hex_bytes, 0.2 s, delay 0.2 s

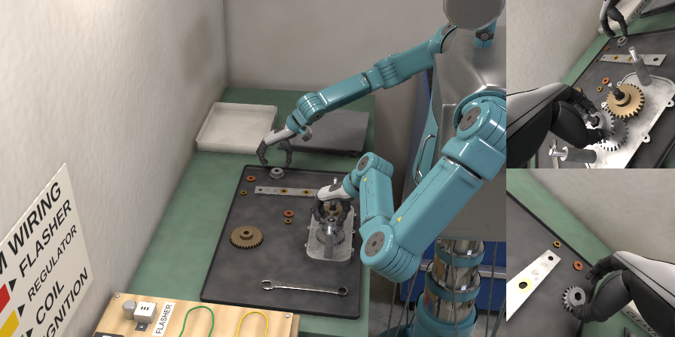R 43 1034 1579, 0 100 0, -98 0 22, 52, tips 15 13 124, 24 80 126, 6 80 125. L 180 1004 1251, 1 100 0, 91 -1 -42, 25, tips 15 -27 124, 24 -68 125, 6 -66 124. Base. Camera 1089, -1 56 83, 100 3 0

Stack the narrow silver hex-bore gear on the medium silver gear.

8008008008008008007498008008008008008008008008007FD7F683F800800800E56800800800800800800800800800800800800
